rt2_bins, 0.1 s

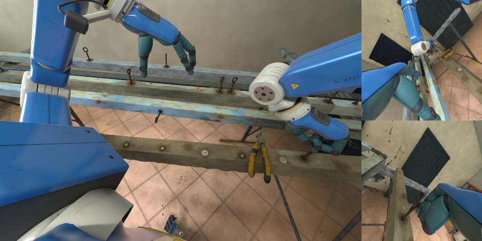R 462 -171 1193, 4 -34 -94, -16 -93 33, 0, tips 21 44 80, 18 48 125, 6 44 74. L 400 229 1341, 19 1 -98, -50 86 -9, 96, tips 15 13 123, 21 -106 124, 4 -107 125. Camera 124 41 1509, 61 33 -72, 48 -88 0

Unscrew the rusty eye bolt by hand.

0 130 123 128 128 128 128 254 128 128 128 128 128 128 128 128 128 128 128 128 128 128 128 0 128 128 128 128 128 128 128 128 128
